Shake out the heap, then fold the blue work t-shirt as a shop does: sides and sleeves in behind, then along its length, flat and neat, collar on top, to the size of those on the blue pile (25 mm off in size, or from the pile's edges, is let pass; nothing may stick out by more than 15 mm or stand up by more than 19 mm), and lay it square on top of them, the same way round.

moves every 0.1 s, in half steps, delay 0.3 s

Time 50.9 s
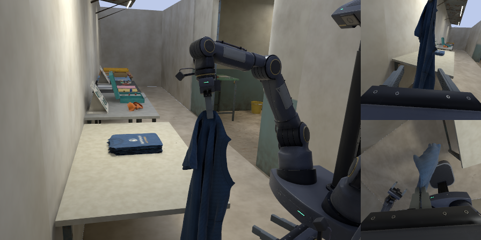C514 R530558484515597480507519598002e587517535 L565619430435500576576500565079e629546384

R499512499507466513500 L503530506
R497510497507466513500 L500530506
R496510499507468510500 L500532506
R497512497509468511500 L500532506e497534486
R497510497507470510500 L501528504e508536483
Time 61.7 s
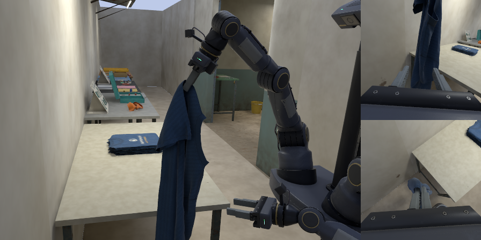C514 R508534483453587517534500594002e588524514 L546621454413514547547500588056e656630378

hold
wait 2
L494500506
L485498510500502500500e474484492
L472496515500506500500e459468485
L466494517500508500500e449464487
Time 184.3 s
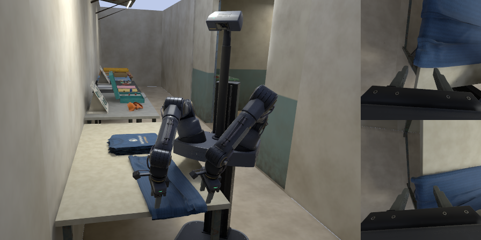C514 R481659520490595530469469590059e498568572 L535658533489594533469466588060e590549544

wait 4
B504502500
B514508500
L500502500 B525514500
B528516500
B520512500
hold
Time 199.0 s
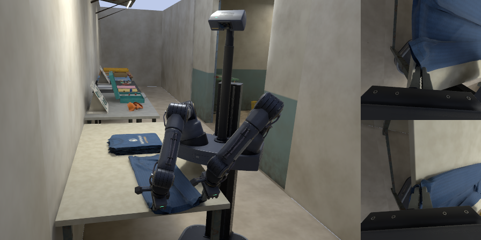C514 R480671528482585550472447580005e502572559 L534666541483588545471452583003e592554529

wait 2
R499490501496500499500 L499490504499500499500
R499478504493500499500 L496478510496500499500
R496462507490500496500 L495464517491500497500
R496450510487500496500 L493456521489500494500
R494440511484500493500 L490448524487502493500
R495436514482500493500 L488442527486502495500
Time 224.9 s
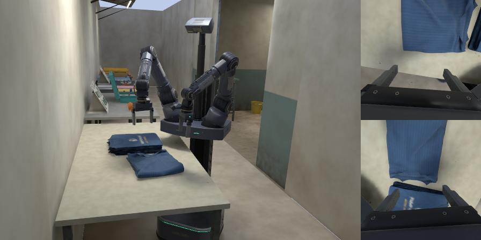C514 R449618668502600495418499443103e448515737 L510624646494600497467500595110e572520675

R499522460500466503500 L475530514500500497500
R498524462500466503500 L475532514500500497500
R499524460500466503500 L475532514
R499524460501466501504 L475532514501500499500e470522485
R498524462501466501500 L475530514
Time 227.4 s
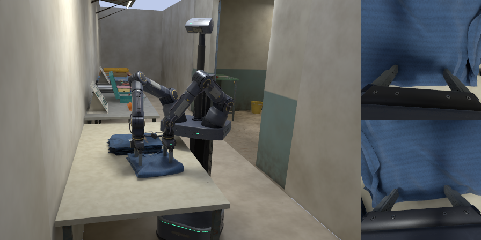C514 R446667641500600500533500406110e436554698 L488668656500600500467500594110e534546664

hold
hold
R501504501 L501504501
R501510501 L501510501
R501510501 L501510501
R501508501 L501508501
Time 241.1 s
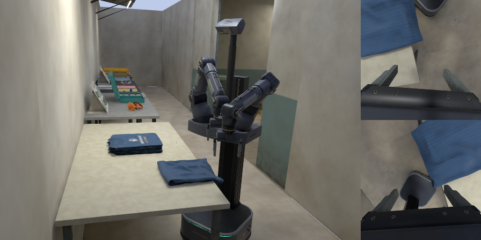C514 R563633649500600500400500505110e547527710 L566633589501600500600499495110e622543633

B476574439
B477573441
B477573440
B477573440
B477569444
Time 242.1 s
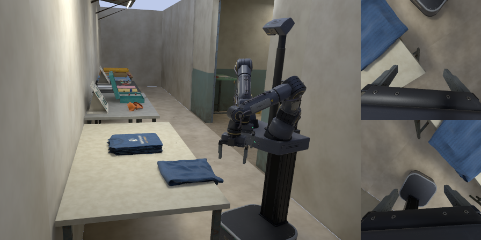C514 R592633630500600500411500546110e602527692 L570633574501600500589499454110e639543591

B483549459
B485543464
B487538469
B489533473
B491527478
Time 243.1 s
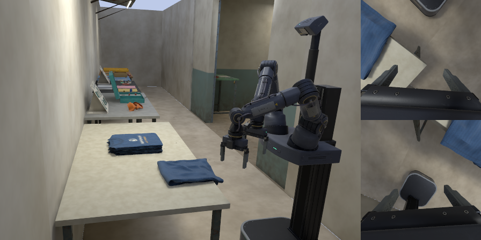C514 R605633613500600500426500567110e630527670 L569633565501600500574499433110e640543563

hold
hold
R497500514500496500500 L503502506500498503500
R490500530499492501500 L504506510503498506500
R484500548496488501500 L507510513504496510500
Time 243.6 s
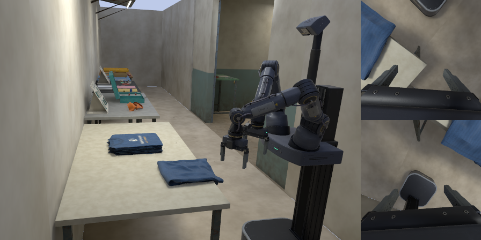C514 R606633612500600500427500568110e632527669 L569633565501600500574499432110e640543562

R480500561496484501496 L509514517504494513496
R475500571496482501500 L510516521506492514500
R473500577496478501494 L510518524507492515494
R473500577496478501500 L510516521506492517500
R474500572496478501495 L510516521506492517500
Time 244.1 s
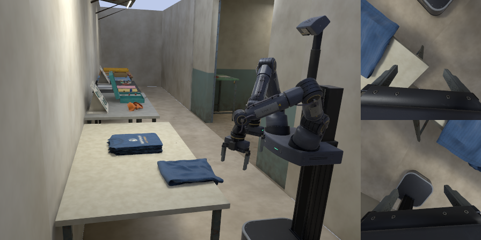C514 R602633622499600497420501560110e629524676 L570635567493600502576506435110e643542561

R473506574496478501500 L510518521506492517500
R475514571496478501500 L509518523506492517497
R475520568496478501500 L509518523506492517500
R474522567496478501496 L510518521509492517500
R474522564496478501500 L507516521509492517500
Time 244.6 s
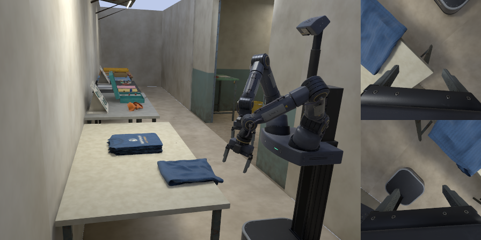C514 R594634641499600493410502543103e623519691 L572640573478597507578521441101e649539560

R478522560496478501500 L507516521506492517496
R478524560496478501500 L507518521506490517500
R478524557496478501497 L507518521506490517500
R478524554496478504500 L509518520506492517500
R477522550493480510500 L507516521506494517497
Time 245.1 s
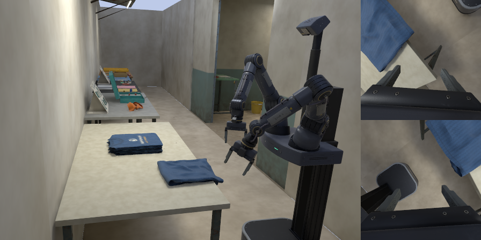C514 R588639657500599489403502524099e616520704 L574644578463592510578536449097e652538559

R475522546493478518500 L507518521506492517500
R476520541493478524496 L507516521507492515500
R476520538492478528500 L507516521507492515500
R476522536492478528500 L507516518506492517496
R476522530493478527500 L504516518506492517500
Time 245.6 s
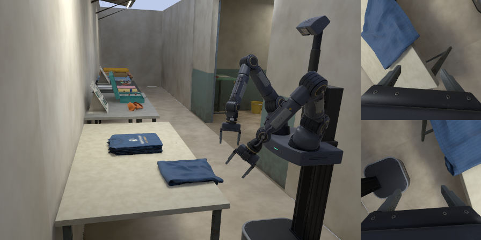C514 R581645670493598483400494504092e611522714 L575649583449585512575551457094e648535564

R479520524495478528496 L503516517506492517500
R482520519496478530500 L503516517506490517500
R485520513496480530500 L504516518506490517496
R484520504495486528500 L504516518506492517500
R484520499495492528497 L503518517506492517500
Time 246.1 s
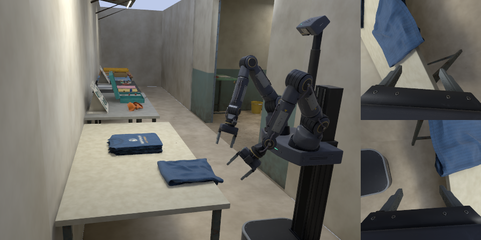C514 R575650678474593474406469486088e610523714 L576653588436576513569564466090e637533575

R484518496495498528500 L503516517507492518500
R486518495495500526500 L503516517506492517497
R487518493493502527500 L503516517506492517500
R487518493493502527496 L502514518507492515500
R489518494493500527500 L503516517509492517500
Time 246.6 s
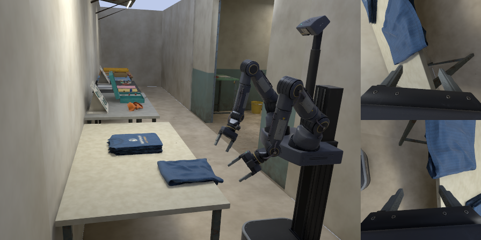C514 R571656678455583467418447480085e608529694 L577657592425565512561575475083e628541576

R487518493495500526500 L503516517506492517496
R489518492495500526500 L500516517506492517500
R490516490493500527497 L500514517506492517500
R490518493493500527500 L502514516507490518500
R489518492493500527500 L500516517507490518497
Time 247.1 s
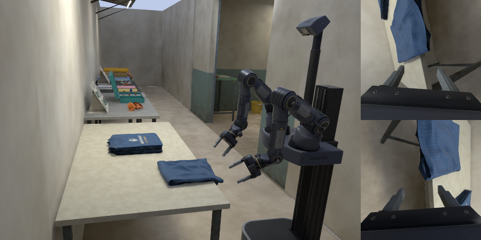C514 R567660676437568463432428483081e603543679 L577661596415552509551585484079e621553574

R490518490492500526500 L500516517506492517500
R491518489492500526496 L500516517506492517500
R491516492493500527500 L500514517506492517500
R491516492493500527500 L502514516506492517496
R490516490493500527500 L500514514506492517500
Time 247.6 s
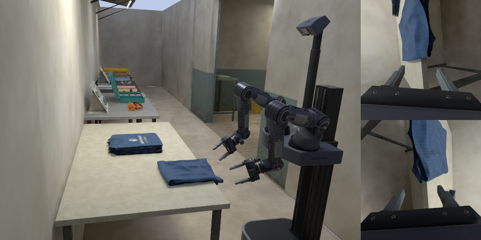C514 R564665674423549459451414488074e597562671 L577665600408538505538592493076e616569571

R491516489495500526497 L500514514506492517500
R493514490493500524500 L500514514507492515500
R496514493493500521500 L500514514506494514500
R497510494495500517500 L500510511504496513500
R499506496497500511500 L502506507503496508497
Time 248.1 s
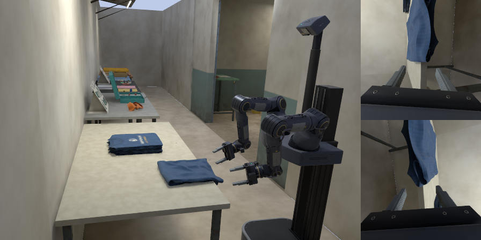C514 R561669671414528457472404493071e594580668 L576669604403524499524597500072e614585571

R499504499499500507500 L503502503501498504497
L503502503501498501497
L501500501500500500500
hold
hold
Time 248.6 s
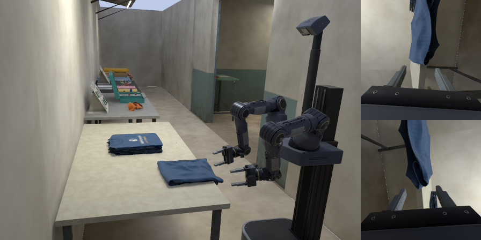C514 R560671670412517456483401496071e594590668 L576671606401517497517599504069e613595572

hold
hold
hold
R501498499
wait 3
R500504500500500500519 L500504503500500500528
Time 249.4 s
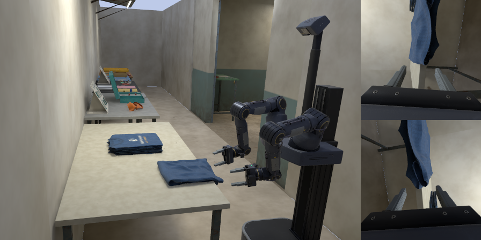C514 R560671669412517456483401496071e594590668 L576671606402517497517598504069e613595572

R499510501 L499510504
R497516500 L494516506
R494520500 L493520507
R491520497 L492522509
R487518496 L489522509
R483510495 L485516507
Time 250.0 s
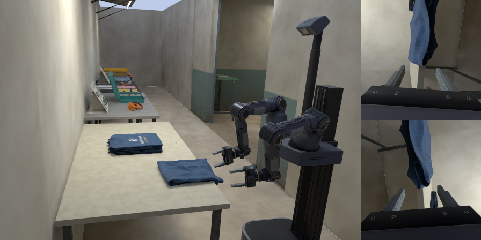C514 R560672669412517456483402496085e594592668 L575673607402517497517598504081e613596573

R480506492 L480510503
R477502489 L475504500e500498500
R476500488 L472502500e501494496
R476498488 L470498499e499492501
R476500488 L473498499
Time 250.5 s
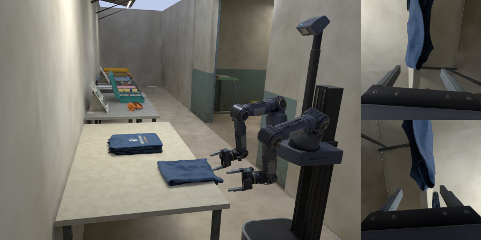C514 R556676668412517456483402496090e593594668 L571677608402517497517598504097e612600575

R474500489 L472500500
R474500489 L472500500
R476498488 L472500500
R476500488 L472500500
R477500489 L472500500
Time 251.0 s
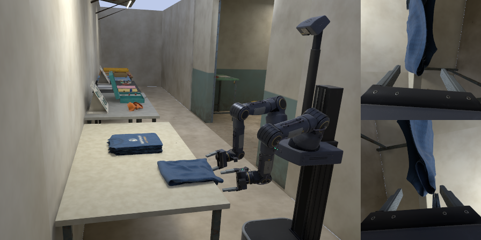C514 R549676665412517456483402496090e593592669 L564677608402517497517598504097e611598575

R477500489 L472498500
R477498489 L473498499
R480498492 L476500499
R486500495 L483500500
R491502494 L489500500
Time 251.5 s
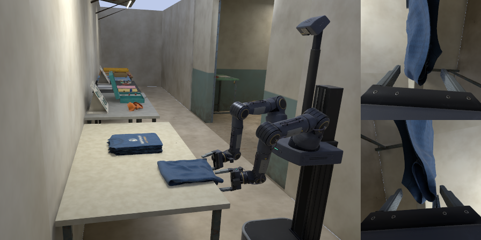C514 R542676661412517456483402496090e593591669 L556677608402517497517598504097e610597577

R496502496 L494500500
hold
hold
hold
hold
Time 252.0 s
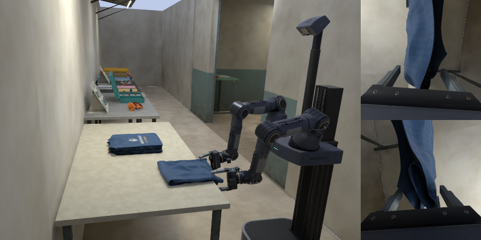C514 R538676659412517456483402496090e593590669 L551677607402517497517598504097e609596578

hold
hold
L501500499
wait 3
R501498501500500500497 L501496501500500500489
L501492504
R501496501 L502490507500500500479
R501492501 L502490507
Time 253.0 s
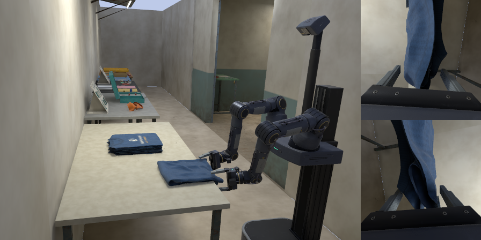C514 R538676659412517456483402496090e593590669 L551677607402517497517598504097e609596578

R503490503 L502488507499500501469
R506488503500500500480 L503488506
R506488503500500500471 L506490503500500500489
R507490501 L507490501
R507492501 L509490503
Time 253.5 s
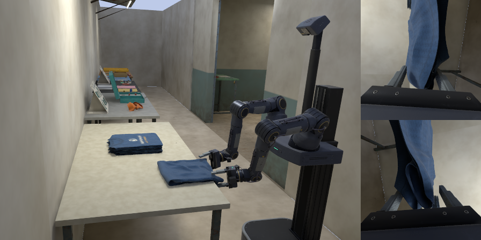C514 R538675660412517456483402496080e593589669 L551675609402517497517599504065e609594578

R509492503500500500492 L509490503500500500492
R506490503 L509490503
R506490503500500500493 L509490503500500500494e506500491
R504490501 L507492504e503496494
R504492501499500501495 L506494500500500500494e501498499
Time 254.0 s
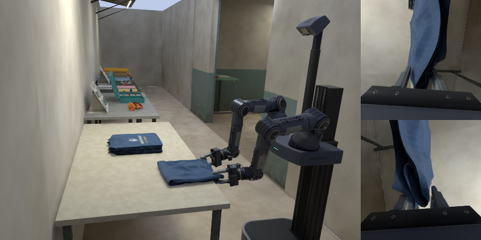C514 R540672660412517456483402496050e593586668 L553672609402517497517598504048e609592578

R503494500 L504494501e501498499
R504496501500500500493 L503494500499500501494e500498500
R504500501 L503498500
R504504501500500500493 L503502500500500500493
R503508500 L503506503
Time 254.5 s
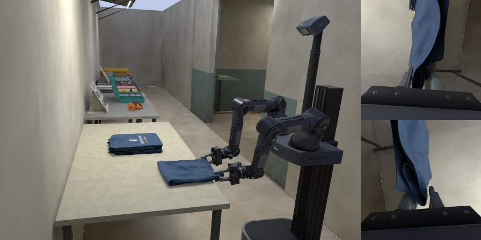C514 R541670660412517456483401496032e594584668 L554670609402517497517598504031e610590577

R503508500500500500494 L503508503501500501494
R501508501 L503508500
R503506503501500501495 L503506500500500500495
R503506503 L504506501
R503506500500500500493 L503506503500500500493
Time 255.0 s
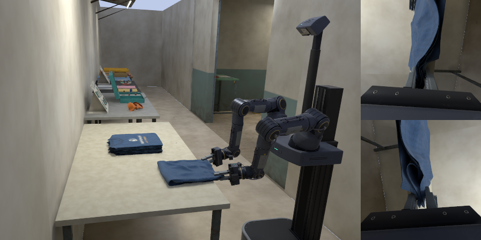C514 R541671660412517456483402496018e594585668 L554671609401517497517599504018e610591577

R503508500500500500493 L503508500500500500493
L503508500
R503506503
hold
R501502501
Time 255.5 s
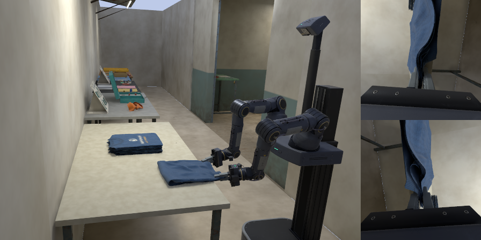C514 R541673660412517456483401495008e594587668 L555673609401517497517599504009e610593577

hold
L501502501
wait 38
R501498501501500496500 L501498501501500496500
R501494501501500490500 L501494501501500490500
R500488500503500486500 L500488500503500486500
R499482499504500484500 L499484499504500482500
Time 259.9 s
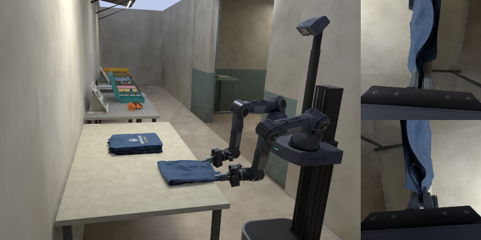C514 R541673660412517456484401496008e593588668 L555673609401516497516599504009e610594577

R497476500505500480500 L499476499505500480500
R497474500505500477500 L497474500505500477500
R497472500505500477500 L497472500505500477500
R497472500505500477500 L497472500505500477500
R496470501505500477500 L496470499505500477500
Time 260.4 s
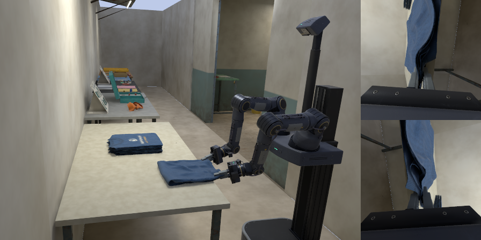C514 R541670660414528457472404493008e594577669 L554670609404528497528596507009e610583576

R494470500507500479500 L496470499507500476500e524430495
R494468500507500476500 L496468499507500476500
R496468499505500477500 L497468497505500477500
R494464500505500477500 L494464500505500477500
R494466500505500477500 L493464499505500477500
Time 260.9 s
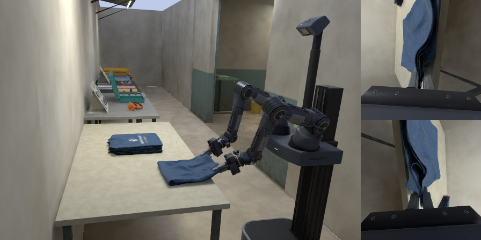C514 R539662660422547459453412489008e597558673 L553662609412548499547587512009e615565576

R493462499505500477500 L493464499505500477500
R493464499505500477500 L494464497505500477500
R493460499507500476500 L494460497505500477500
R494460500507500476500 L494460497504500476500
R494458500505500477500 L493458499505500474500
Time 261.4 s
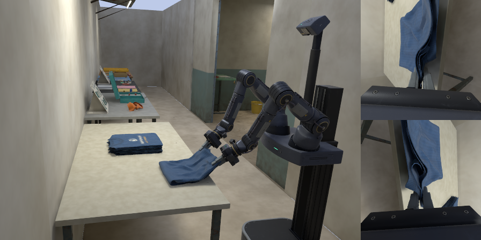C514 R538654660433564462436424484008e602542682 L551654608423564502564575516008e621547580

R494456500505500477500 L493456499507500476500
R492454500507500476500 L493454499507500476500
R492452500507500476500 L493452499505500477500
R493452502505500477500 L494450500505500477500
R497452500505500477500 L497450497505500477500
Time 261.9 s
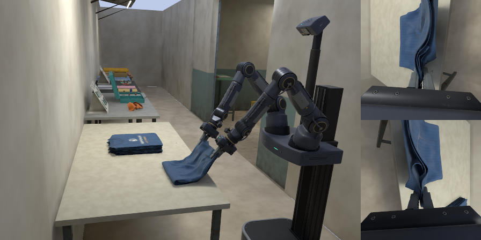C514 R536643659448578466422440481008e603531701 L549643608439579506578559520008e627532593

R500450500504500479500 L499450499504500479500e506486554
R501452499504500479500 L500452500504500479500e505490544
R503450500505500480500 L501452501505500480500e505494530
R503452500505500480500 L503452500504500482500
R503448500504498482500 L503450500504500482500
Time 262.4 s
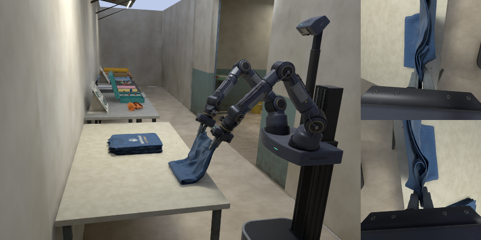C514 R533630659465589470412458478008e601531718 L547630607455589510588542522008e630524611

R503450500503500483500 L503450500504500482500
R503450500504500484500 L503450500503500483500
R503450500504500484500 L503450500504500484500
R503450500504500484500 L504450501504500484500
R506450500504500484500 L506450500504500484500
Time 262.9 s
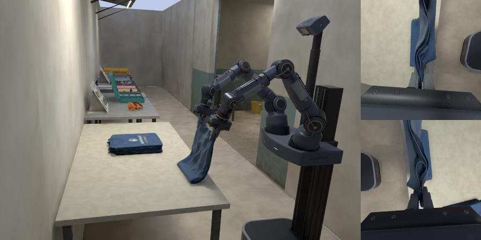C514 R534617659480594473406474477008e601531721 L547617607471595514594526524008e631523616

R510450501504500484500 L510450501504500484500
R516450504505500486500 L514450503503500486500e497502503
R518452504504500487500 L518452504504500487500e501498504
R521454504503500489500 L521454507503500489500
R524456507501500490500 L524456507503500491500
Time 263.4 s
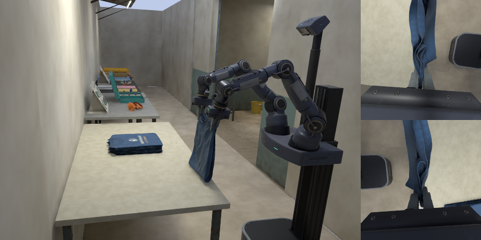C514 R534604659494597477404488476008e600532718 L548604607484597517596512524008e630524615

R528460508501500493500 L528460508501502493500
R531466508503500494500 L533466507503500494500
R531470508501500496500 L531470508501500496500
R527478507 L526478505500500497500
R520484505 L520486505500500497500
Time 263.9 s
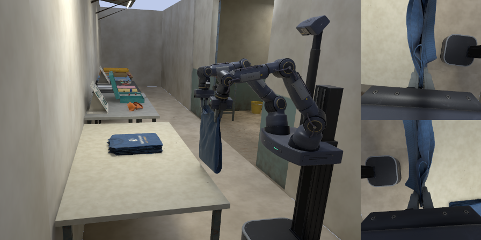C514 R540592661503598479403497476008e603529718 L553592609492598519597503524008e633521616

R513492501501500499500 L514492503
hold
hold
hold
R503500503
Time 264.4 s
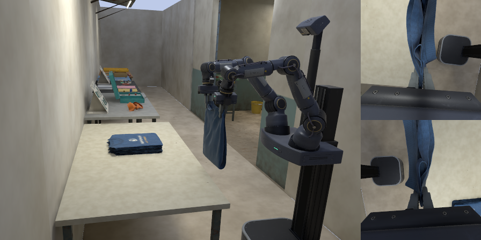C514 R545587662504598480403499476008e606526720 L559587610495598520597500525008e637518616

hold
hold
hold
hold
hold
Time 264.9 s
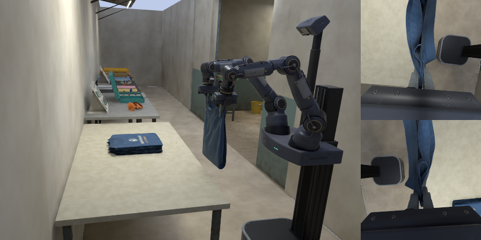C514 R545587662505598480403500476008e606526720 L559587610495598520597500525008e637518616

hold
hold
hold
hold
hold
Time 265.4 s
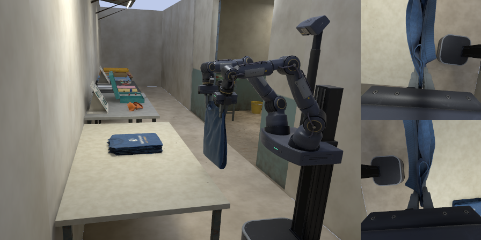C514 R545587662505598480403500476008e606526720 L559587610495598520597500524008e637518616

hold
R504500501 L504500501
R507500501 L507500501
R511498503 L511500503
R516498504 L516498504
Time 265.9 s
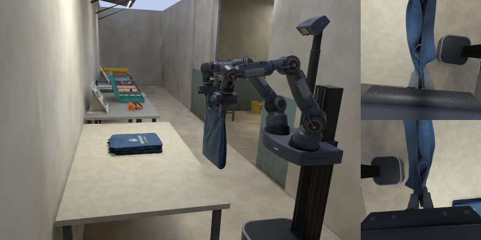C514 R545587662505598480403500476008e606526720 L559587610495598520597500525008e637518616

R521498507 L520498505
R524498510 L524498507
R531498511 L531500511503502500500
R538498512501500499500 L536500512
R545496514 L544500515
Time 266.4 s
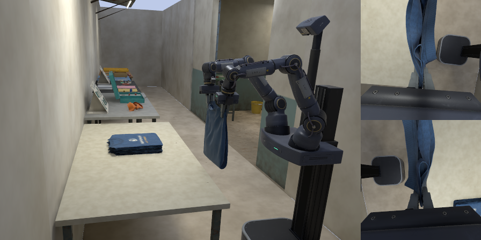C514 R548587663505598480403500476008e608524721 L561587611495598520597500525008e640517616

R548496516 L547498518e544480504
R555496520 L554498519e550480501
R563496522503502500500 L558498520e554480494
R565496522 L564498520501502499500e559480488
R570496523 L568500525503502500500
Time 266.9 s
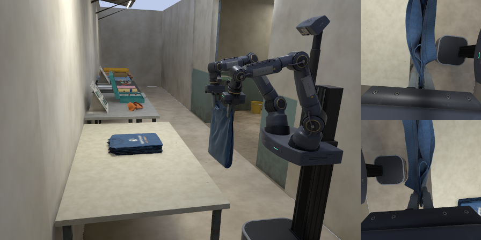C514 R557586666505598480403500476008e615520726 L570587614495598521597500524008e649512615

R571496525 L570500523
R575496526503502500500 L571500525
R575494526 L574498525501502499500
R575494526 L572498526
R572496526501500499500 L571498525503502500500
